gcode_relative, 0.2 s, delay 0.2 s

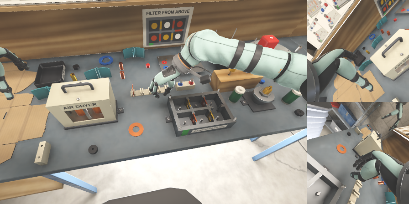R 468 -113 940, 3 3 -100, -1 100 3, 14, tips 13 26 104, 20 52 105, 6 53 105. L 459 260 1076, 0 0 -100, -100 1 0, 81, tips 13 10 103, 18 -89 104, 3 -90 105. Base. Head -10 46. Camera 142 -14 1350, 58 -13 -81, -18 -98 3

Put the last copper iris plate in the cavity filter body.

T1 G91 G1 X30.0 Y32.1 Z-8.9 A-0.7 B0.8 C0.2 S14.2
T2 G91 G1 X0.1 Y0.5 Z-0.2
